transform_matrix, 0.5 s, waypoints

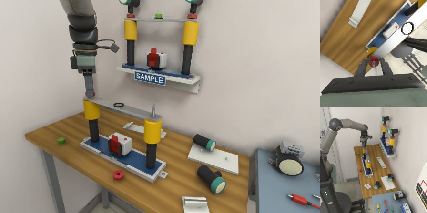R 229 -458 213, 0 0 -100, -74 67 0, 40. Base. Camera -216 -95 394, 41 -83 -38, -88 -46 7
matrix: -0.670 -0.742 0.001 0.229 -0.742 0.670 0.001 -0.458 -0.001 0.000 -1.000 0.213; gripper: 0.040
base: 0.000 0.000 0.000

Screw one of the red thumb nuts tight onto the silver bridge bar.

matrix: -0.451 -0.892 0.000 0.229 -0.892 0.451 0.001 -0.458 -0.001 0.001 -1.000 0.213; gripper: 0.000
